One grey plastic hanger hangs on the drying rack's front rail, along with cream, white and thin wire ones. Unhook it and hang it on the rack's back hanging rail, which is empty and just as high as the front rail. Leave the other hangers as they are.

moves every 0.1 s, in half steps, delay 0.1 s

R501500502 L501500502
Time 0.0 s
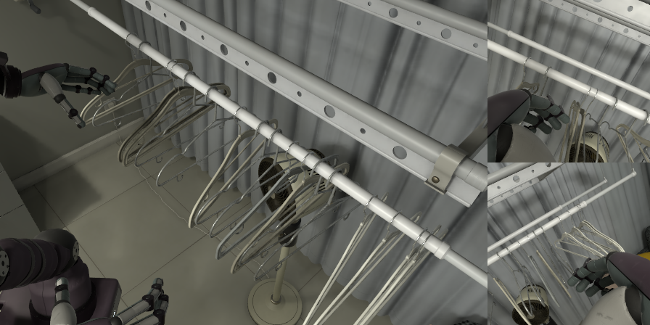C546 R456633320499550587600504498114t515476637i521609641m504609641r487610636l472611618e358654239 L424633426583553481476503403114t515524637i521391641m504391641r487390636l472389618e394649336

Lm500502500
Li498500500m500520499r500512501l500503502
Li496500500m500552482r501549491l498528508
Li495500500m502565459r502571464l501567494
Li496500500m503548445r504558438l505574459
Lr502527452l506544439
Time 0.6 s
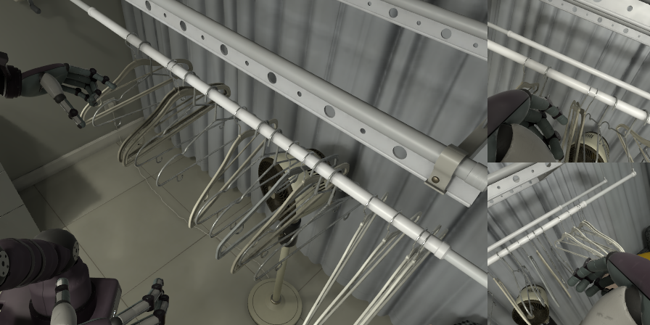C546 R456633320499550587600504498114t515476637i521609641m504609641r487610636l472611618e358654239 L424633426583553481476503403087t515525637i516391641m505455610r489455612l472443620e394649336

Lr502505474
Lm500500495r500500491l502497481
Lt500499500i500501500
L496500493492502498500t500489502i500512500
L493502479479506495500t500486502i500512500
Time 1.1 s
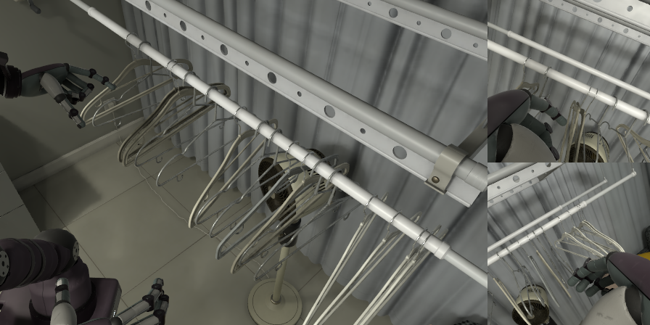C546 R456633320499550587600504498114t515476637i521609641m504609641r487610636l472611618e358654238 L424633426583553481476503403081t515524637i515392641m507465581r491468571l478468563e394649336

L491502466468508492500t500485502i500512500
L489504458461510491500i500512500
L490504456459510491500i500512500
L490504456459510491500i500512500
L490504456460510490500t500496498i500512500
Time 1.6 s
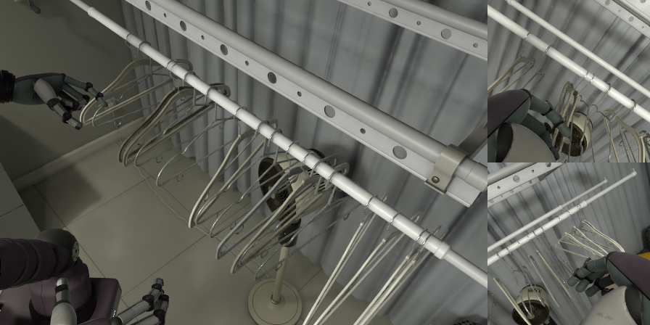C546 R456633320499550587600504498114t515476637i521609641m504609641r487610636l472611618e358654239 L422633417584542466470483406052t515506641i515414641m507465580r491468570l478468563e390649335

L490506456460510490500t500491499i500512500
L490506456460512490500t500489500i500512500e486504496
L489506454459512491500t500489500i500512500e491504496
L490506456459512491500t500491500i500512500e501502497
L490506456461510491500t500492500i500505500e503504494
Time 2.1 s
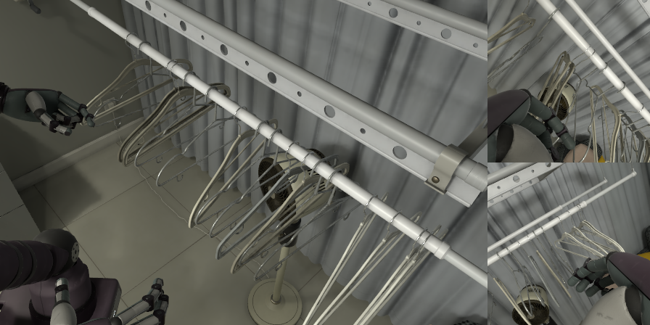C546 R456633320499550587600504498114t515476637i521609641m504609641r487610636l472611618e358654239 L420633406583523450461459417029t515493640i515433641m507465580r491468570l478468563e386650334

L493504465469508494500t500493500i500504500e503504494
Lt500492500
Lt500492500
Lt500500499i500503499
Lt500492498i501511496m500500498r500499498l500500498
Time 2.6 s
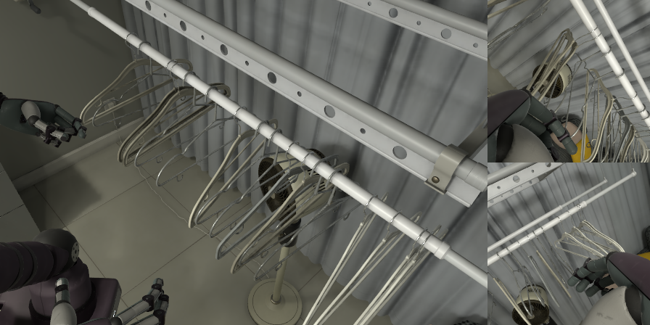C546 R456633320499550587600504498114t515476637i521609641m504609641r487610636l472611618e358654238 L419633400582511444457448426014t515481640i515439641m507465580r491468570l478468563e387651333

Lt500495500i500501500m500500499r501500500l500500499
Lt501489499i501508498m500500498r500500499l500500499
Lt499499501i499494502m500500501r500500501l500500501
L502500504
Lt499503501
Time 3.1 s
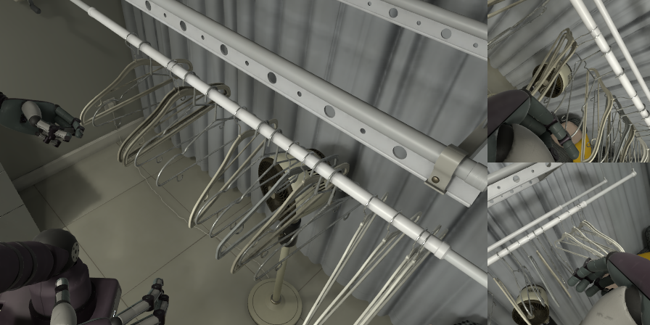C546 R456633320499550587600504498114t515476637i521609641m504609641r487610636l472611618e358654238 L419633400582511444456448427005t515474639i516443640m507465579r491468570l478468562e387651333

hold
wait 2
R499504503 L499504503
R499512503e500514500 L499512503e500512500
R499524503e500526500 L501524502e500524500
R501534502e501538502 L501536502e501538502
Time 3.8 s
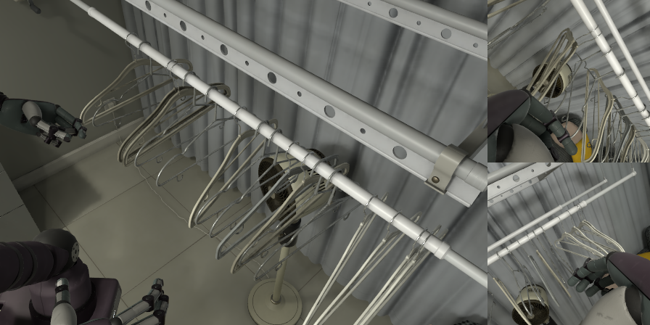C546 R456634320499550587600504498114t515476637i521609641m504609641r487610636l472611618e358654238 L419634401582511444456448427009t515476640i515439641m507465580r491468570l478468562e387651333

R501544502e501546502 L501546502e500546500
R501554502e500552500 L501556502e500552500
R501564502e496558497 L501564502e498556496
R501564502e496558497 L501564502e499556498
R501560502e497556499 L501560502e499556498
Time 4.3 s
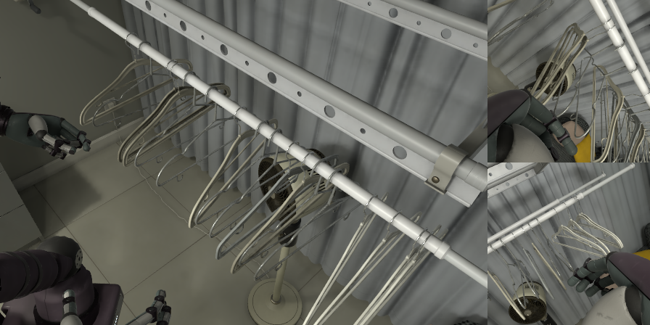C546 R456643320499550587600504498114t515476637i521609641m504609641r487610636l472611618e358664238 L419644401582511444456448427009t515476640i515439641m507465580r491468570l478468562e387660333

R501554502e500554500 L499554503e500554500
R501554502e500554500 L499554503e500554500
R499554503e500554500 L501554502e500554500
R499552503e500554500 L501552502e500554500
R501554502e500554500 L501554502e500554500
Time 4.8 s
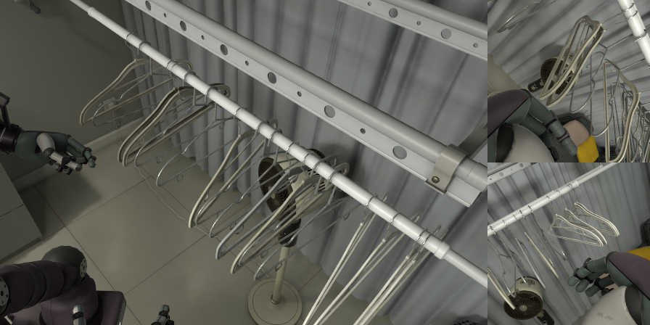C546 R456656320499550587600504498114t515476637i521609641m504609641r487610636l472611618e358675238 L419656401582511444456448427009t515476640i515439641m507465580r491468570l478468562e387672333

R501552502e501554502 L501552502e500554500
R501554502e500554500 L501556502e500554500
R501552502e500554500 L501554502e500554500
R501552502e500554500 L501552502e500552500
R501550502e501552502 L499550503e501552502
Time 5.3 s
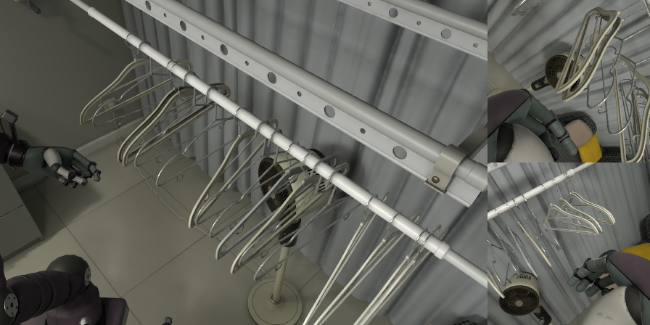C546 R456667320499550587600504498114t515476637i521609641m504609641r487610636l472611618e357686238 L419667401582511444456448427009t515476640i515439641m507465580r491468570l478468562e387683333

R501552502e500554500 L499552503e500552500
R499552503e500552500 L501552502e500552500
R499550503e500552500 L501552502e500552500
R501552502e500552500 L501552502e500552500
R501552502e500552500 L501554502e500552500
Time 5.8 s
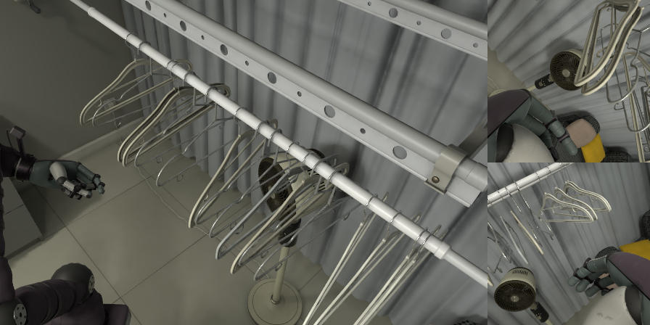C546 R456678320499550587600504498114t515476637i521609641m504609641r487610636l472611618e357697238 L419678401582511444456448427009t515476640i515439641m507465580r491468570l478468562e387694333

R501554502e500552500 L501554502e500552500
R501552502e500552500 L501552502e500552500
R501550502e501552502 L501550502e498552501
R501552502e500554500 L501552502e498552501
R499550503e500552500 L501550502e499552503
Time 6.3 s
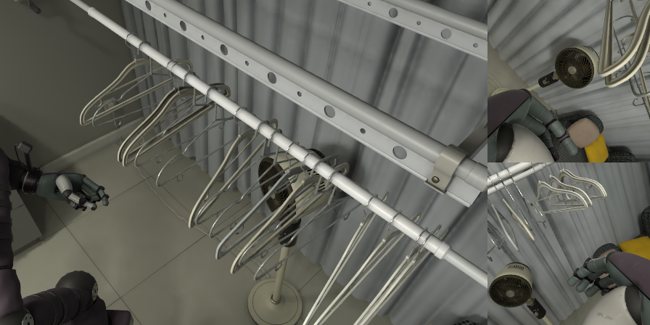C546 R456688320499550587600504498114t515476637i521609641m504609641r487610636l472611618e357708238 L419689401582511444456448427009t515476640i515439641m507465580r491468570l478468562e387705333

R499552503e500552500 L499552503e501552502
R501550502e500552500 L499550503e501552502
R501546502e503552501 L499548503e501552502
R501538502e505548502 L501540502e500550504
R501528502e504538503 L501530502e499538503
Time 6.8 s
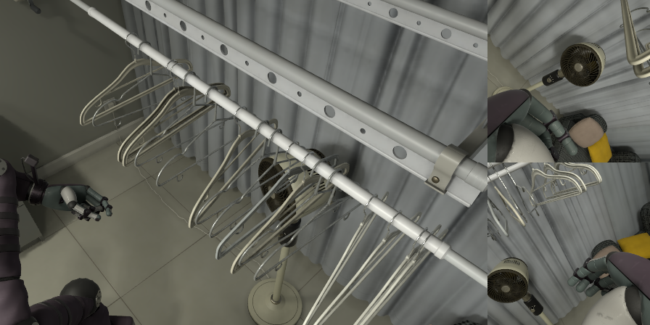C546 R456699320499550587600504498114t515476637i521609641m504609641r487610636l472611618e358719238 L419699401582511444456448426009t515476640i515439641m507465580r491468570l478468562e387716333

R501518502e503522501 L501518502e499522503
hold
hold
hold
hold
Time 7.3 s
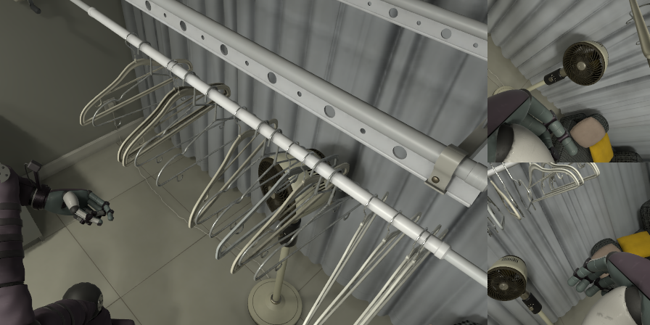C546 R456703320499550587600504498114t515476637i521609641m504609641r487610636l472611618e358724238 L419703401582511444456448427009t515476640i515439641m507465580r491468570l478468562e387720333

L516502496486504494500
L534504491470508491500
L547506486459510491500e491504496
L553506485456512490500e490506494
L555504484455512488500
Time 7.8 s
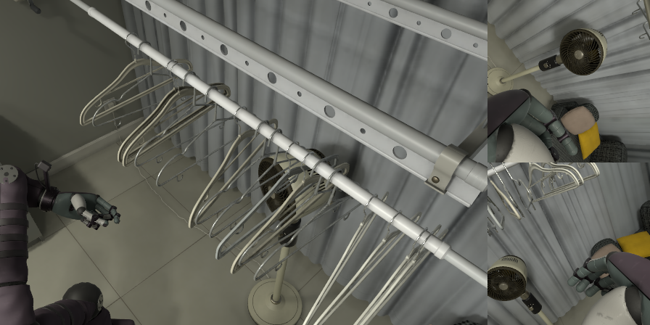C546 R456703320499550587600504498114t515476637i521609641m504609641r487610636l472611618e358724238 L424703399580498439451439438009t515476640i515439641m507465580r491468570l478468562e386721333

L558504485455510488500
L558502485453510489500
L559502484453510489500
L562502485453512489500
L564502484456512490500
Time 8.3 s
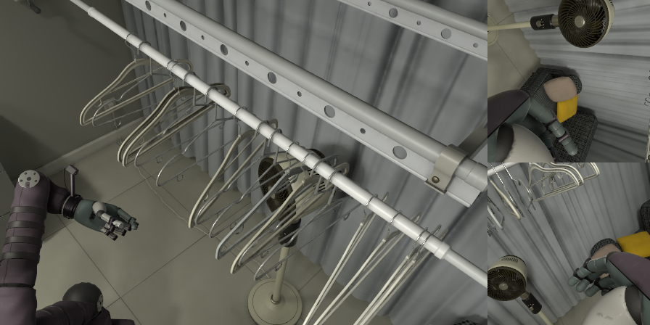C546 R456703320499550587600504498114t515476637i521609641m504609641r487610636l472611618e358724238 L436702395573471438441428464009t515476640i515439641m507465580r491468570l478468562e385722332

L567502485456512490500
L568500484456510490500
L570500483453510489500
L570498483453510489500e494508489
L572498482453510489500e498506492
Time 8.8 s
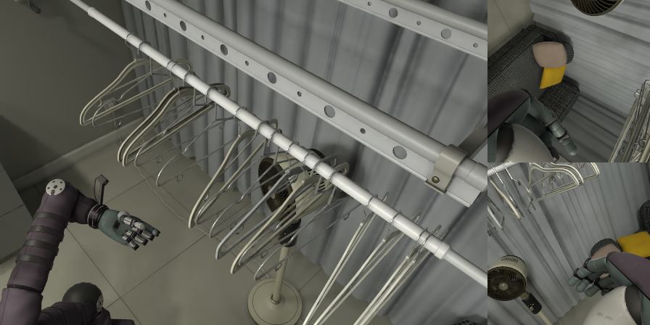C546 R456703320499550587600504498114t515476637i521609641m504609641r487610636l472611618e358724239 L450700392565446446433426494009t515476640i515439641m507465580r491468570l478468562e383723330

L573496483453510489500e502506492
L575496482455510488500e511508492
L576494482456510490500e511508492
L578492481456510490500e507504496
L580490480454512491500e498500501
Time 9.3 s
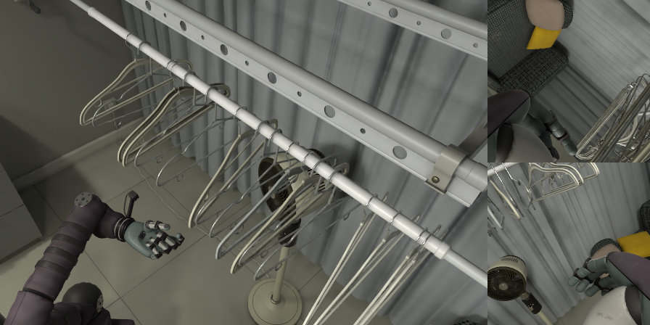C546 R456703320499550587600504498114t515476637i521609641m504609641r487610636l472611618e358724238 L465698389556426463428435522009t515476640i515439641m507465580r491468570l478468563e384725328

L581490481453512489500e497496506
L583490480453512489500e510500501
L584488482453510489500e514498501
L585488481456510490500e516494505
L588486482456510490500e514486513
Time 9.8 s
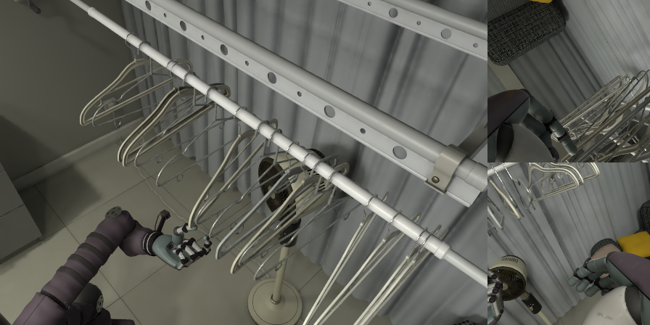C546 R456703320499550587600504498114t515476637i521609641m504609641r487610636l472611618e358724239 L481695385546413485426453548009t515476640i515439641m507465580r491468570l478468563e385725329

L588484482456510490500e517482518
L590482481453512489500e521482523
L588482482456512490500e527482524
L576486484463510490500e523482522
L558488489471506493500e510470540
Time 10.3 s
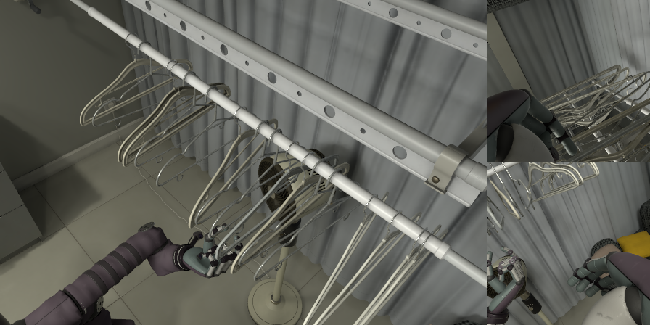C546 R456703320499550587600504498114t515476637i521609641m504609641r487610636l472611618e358724238 L499691383539408511428477565009t515476640i515439641m507465580r491468570l478468563e389721332

L545490494479504495500e485438590
L537490496482504496500e469412649
L536490494482504496500e471406700
L537492493483506498500e488420727
L540492490483506498500e515444738
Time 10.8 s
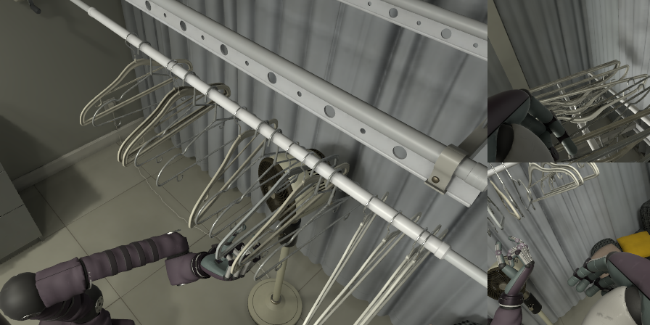C546 R456703320499550587600504498114t515476637i521609641m504609641r487610636l472611618e358724238 L509690382535410525429491570009t515476640i515439641m507465580r491468570l478468563e387709353

L540492490485506497500e540472735
L532488492486506496500e550494702
L517488498491504496500e537504632
R498498501 L505490502e517506566
Le505502522
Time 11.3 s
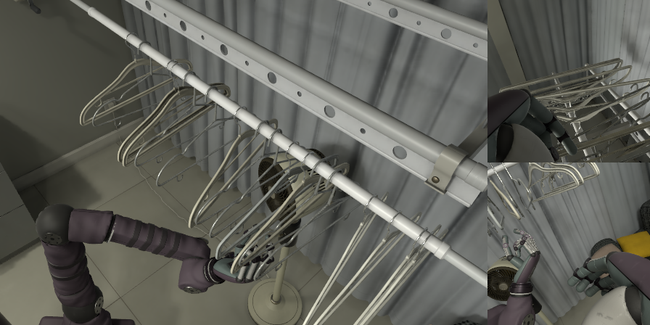C546 R456703320499550587600504498114t515476637i521609641m504609641r487610636l472611618e358724238 L516688381534412533431500573009t515476640i515439641m507465580r491468570l478468563e393702396

hold
hold
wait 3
L497498499
hold
hold
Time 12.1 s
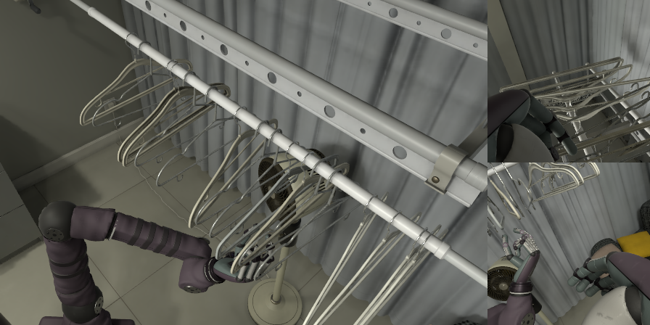C546 R456703320499550587600504498114t515476637i521609641m504609641r487610636l472611618e358724238 L515688381534412533432500573009t515476640i515439641m507465580r491468570l478468563e394702399

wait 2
L499498503
L497490506
L495480512499500498500e496502518
L495468516498500496500e496504530
L497458524497498495500e498508542
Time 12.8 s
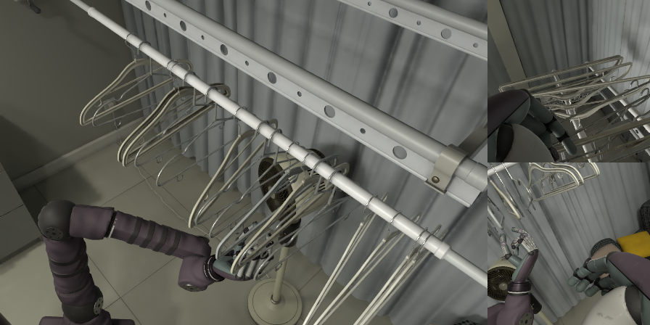C546 R456703320499550587600504498114t515476637i521609641m504609641r487610636l472611618e358724238 L515686381534412533432501573009t515476640i515439641m507465580r491468570l478468563e393702400

L500454530497498495500e502510549
L505454534497500495500e505512556
L512460535498500496500e513514559
L520468532e520518558
L529480528500500500500e528520556
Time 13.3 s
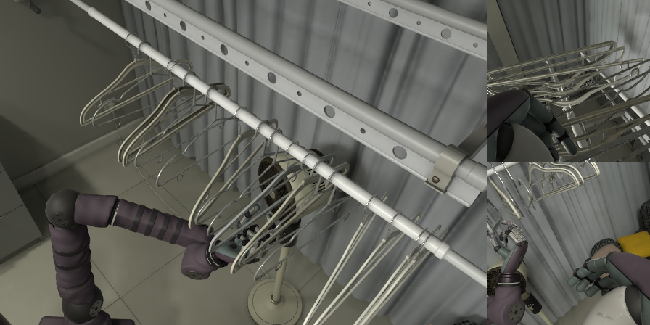C546 R456703320499550587600504498114t515476637i521609641m504609641r487610636l472611618e358724238 L516677388531411535431505572009t515476640i515439641m507465580r491468570l478468563e394704410

L536490519502500504500e533520548
L539498513503500505500e535518540
L539504504503500505500e537516530
L534506500505500504500e534512520
L528508496
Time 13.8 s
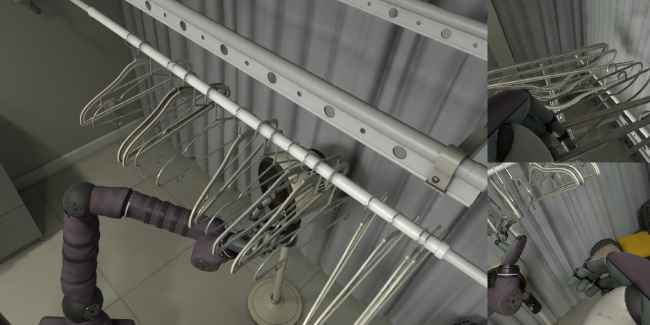C546 R456703320499550587600504498114t515476637i521609641m504609641r487610636l472611618e358724238 L523676391533412534431502572009t515476640i515439641m507465580r491468570l478468563e400708419

L519506497502500504500
hold
L504500498501502502500
hold
hold
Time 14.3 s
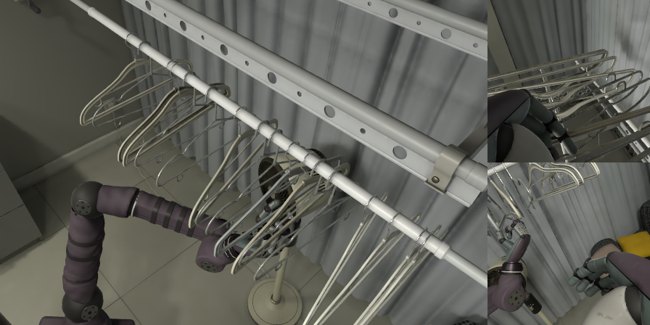C546 R456703320499550587600504498114t515476637i521609641m504609641r487610636l472611618e358724238 L527677390534412532431500573009t515476640i515439641m507465580r491468570l478468563e404710422

hold
hold
hold
L496498500
hold
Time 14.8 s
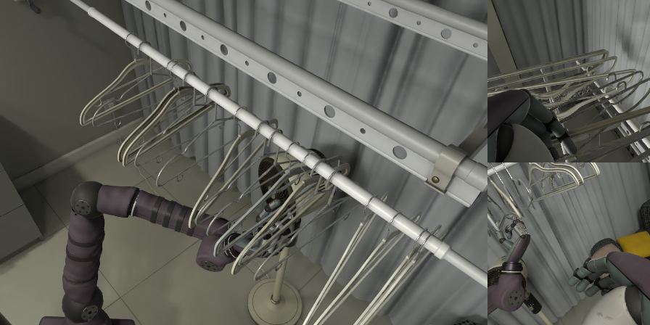C546 R456703320499550587600504498114t515476637i521609641m504609641r487610636l472611618e358724238 L527677390534412532431500573009t515476640i515439641m507465580r491468570l478468563e404710422

hold
hold
hold
hold
Lt500494500i500505500
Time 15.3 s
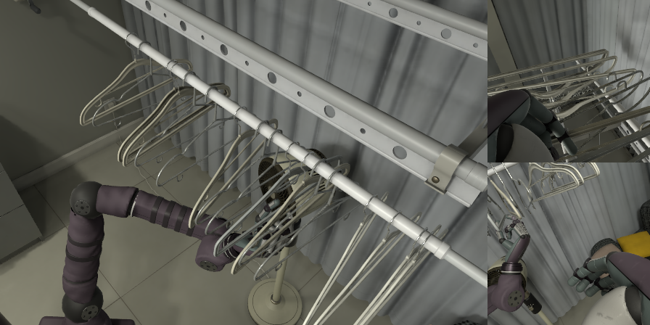C546 R456703320499550587600505498114t515476637i521609641m504609641r487610636l472611618e358724238 L527677390534412532431500573009t515476640i515439641m507465580r491468570l478468563e404710421

hold
Lt500494500i500505500
Lt500495500i500505500
Lt500496500i500505500
Lt500496500i500506500
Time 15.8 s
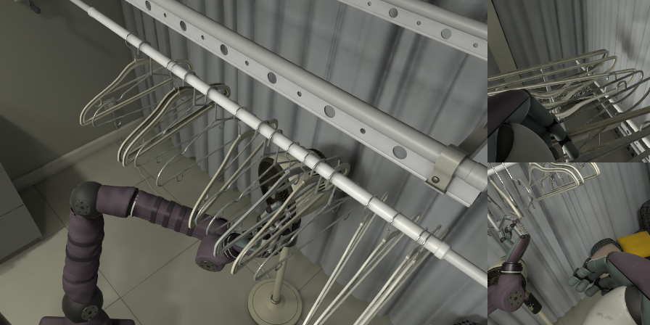C546 R456703320499550587600504498114t515476637i521609641m504609641r487610636l472611618e358724238 L527677390534412532431500573000t515468640i515446641m507465580r491468570l478468563e404710421

Lt500495500i500506500
Lt500499499i500502499
Lt501493497i501507496m500500499r500500499l500500499
Lt501486495i502514493m500500496r500500496l500500497
Lt502481494i503518492
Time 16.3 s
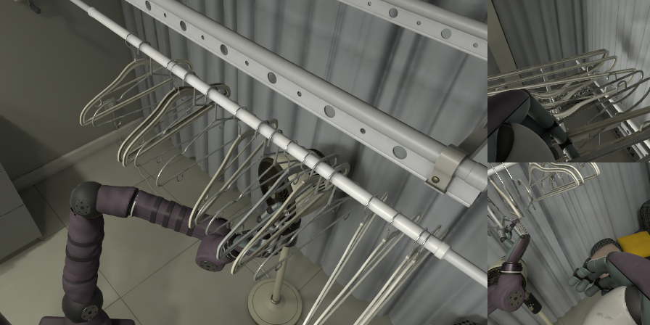C546 R456703320499550587600504498114t515476637i521609641m504609641r487610636l472611618e358724238 L527677390534412532431500573000t515466639i515450640m507465579r491468570l478468562e404710421

Lt502482494i503517492m500500496r500500496l500500497
Lm500500496r500499496l500499497
Lm500500496l500499497
Lm500500496r500499497l500499497
Lm500500496r500499497l500499497
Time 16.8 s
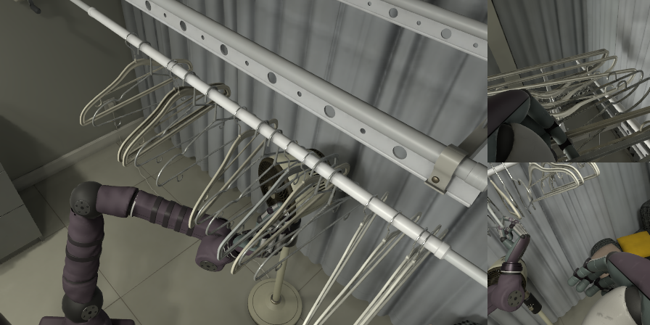C546 R456703320499550587600504498114t515476637i521609641m504609641r487610636l472611618e358724238 L527677390534412532431500573000t515465639i515450640m507464573r491467563l478467557e404710421

hold
L498496501m500500496r500499497l500499497
L496488500
L492482502501502502500m500499497r500499498l499499498
L487476500
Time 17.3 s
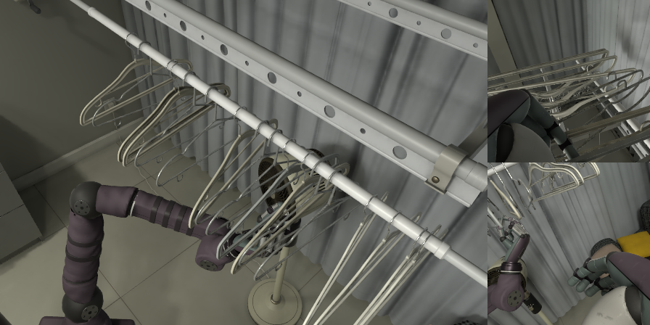C546 R456703320499550587600505498114t515476637i521609641m504609641r487610636l472611618e358724238 L527676390534412532431500573000t515465639i515450640m507464567r491465559l478466552e404710421

L484476500
L485476497
L485476497
L485476492
L483478489
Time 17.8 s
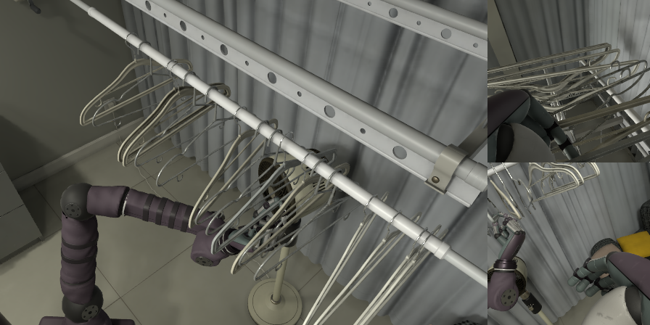C546 R456703320499550587600505498114t515476637i521609641m504609641r487610636l472611618e358724238 L524672390535412531432499573000t515465639i515450640m507463566r491465558l477465552e399708418

L477482483
L472488477
L469498471
L471502475
hold
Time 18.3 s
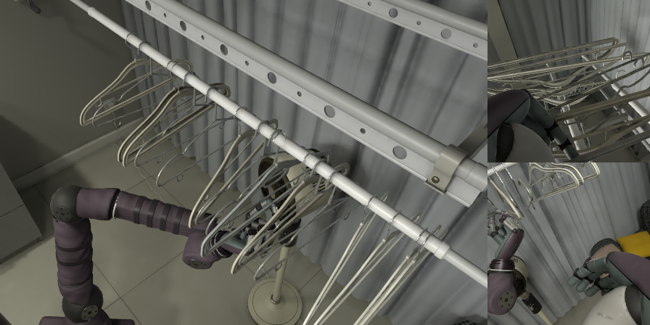C546 R456703320499550587600505498114t515476637i521609641m504609641r487610636l472611618e358724238 L519669385536412531432499573000t515465639i515450640m507463566r491465558l477465552e394706415

hold
L497500499
hold
hold
L493518495502500499500
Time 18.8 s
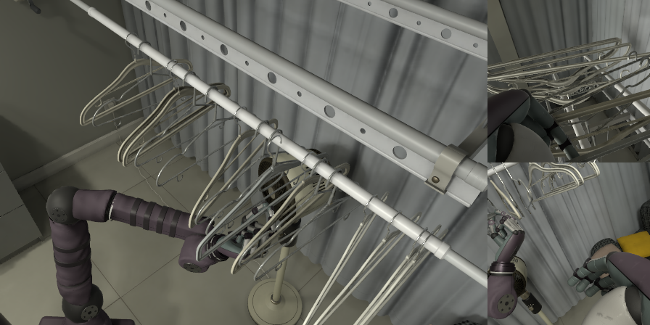C546 R456703320499550587600504498114t515476637i521609641m504609641r487610636l472611618e358724238 L518670384535412531432499573000t515465639i515450640m507463566r491465558l477465552e393705413

L488540491503500501500
L490562494504500500500
L500572504505500502500
L518572520
L535566536504500500500
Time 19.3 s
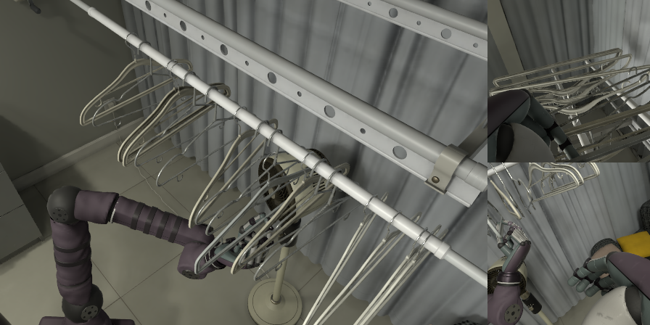C546 R456703320499550587600504498114t515476637i521609641m504609641r487610636l472611618e358724238 L517680383536411529432496573000t515465639i515450640m507463566r491465558l477465552e393705414

L554546555504500500500
L573528572
L586508583
L593492588
L594476590
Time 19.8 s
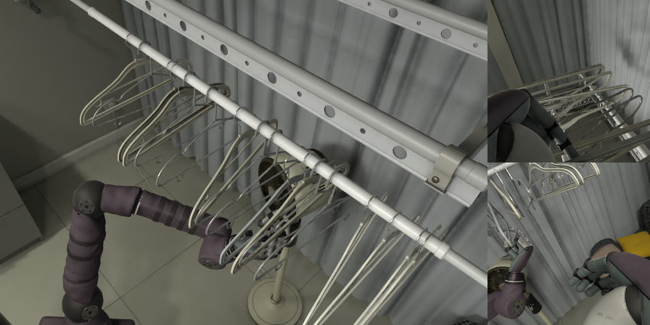C546 R456703320499550587600504498114t515476637i521609641m504609641r487610636l472611618e358724238 L530687396536411527432495573000t515465639i515450640m507463566r491465558l477465552e405711423

L594462590
L589446586
L582434581
L570430571
L556432558
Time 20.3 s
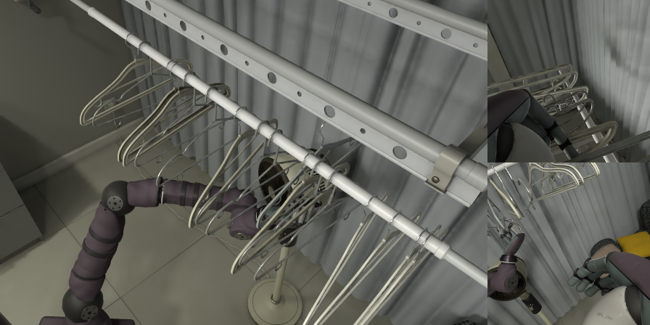C546 R456703320499550587600504498114t515476637i521609641m504609641r487610636l472611618e358724238 L549678414536411527432495573000t515465639i515450640m507463566r491465558l477465552e419720431

L542444543
L528458530
L516474517
hold
hold
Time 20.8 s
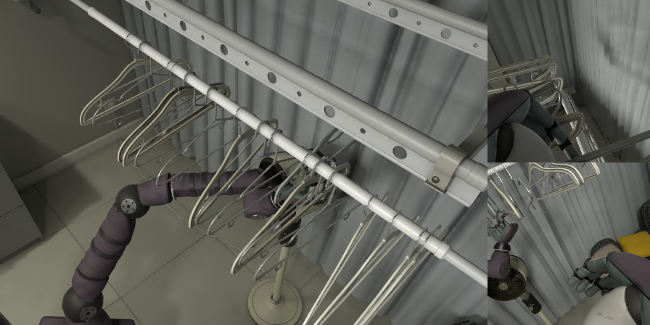C546 R456703320499550587600505498114t515476637i521609641m504609641r487610636l472611618e358724238 L557669422536411527432495573000t515465639i515450640m507463566r491465558l477465552e428725432

hold
hold
hold
hold
L496496497
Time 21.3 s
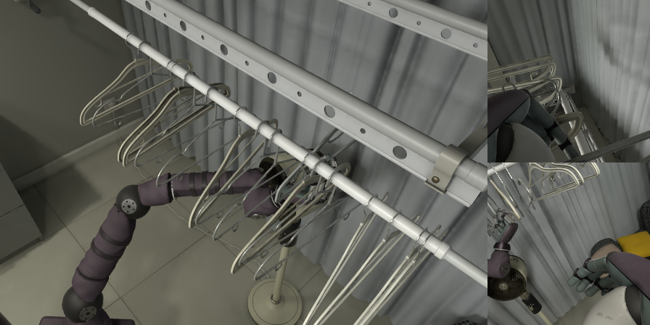C546 R456703320499550587600505498114t515476637i521609641m504609641r487610636l472611618e358724238 L557669422536411527432495573000t515465639i515450640m507463566r491465558l477465552e428725432

hold
hold
hold
L507494510
L518494520
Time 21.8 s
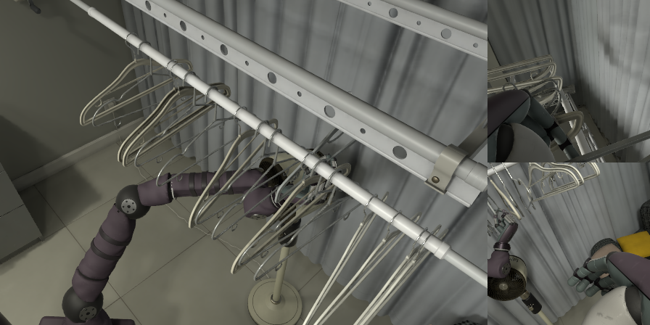C546 R456703320499550587600505498114t515476637i521609641m504609641r487610636l472611618e358724238 L557669421536411527432495573000t515465639i515450640m507463566r491465558l477465552e428725432

L523494526501500502500
L522498524
L515502519t501483494m500499500r500499499l500499500
L509506513
L507510508
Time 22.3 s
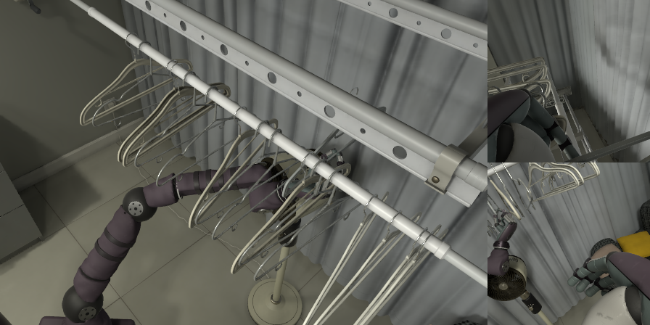C546 R456703320499550587600505498114t515476637i521609641m504609641r487610636l472611618e358724238 L562669426537411527432494573000t515465639i515450640m507463566r491464558l477465552e432727432

L507514508
L507516510
L507518510
L507518508
L503520505
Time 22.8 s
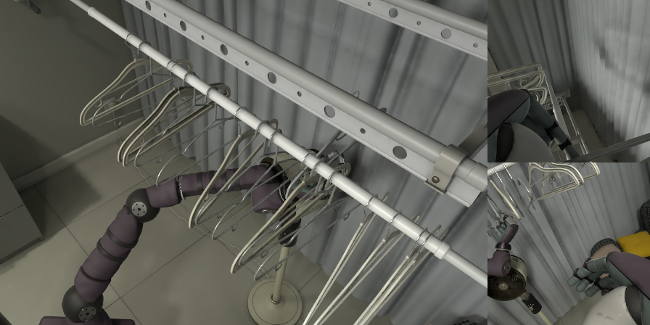C546 R456703320499550587600505498114t515476637i521609641m504609641r487610636l472611618e358724238 L564672428537411527432494573000t514465639i515450640m507462566r491464557l477464552e434729433

L499520503
L497518499
L495512498
hold
hold
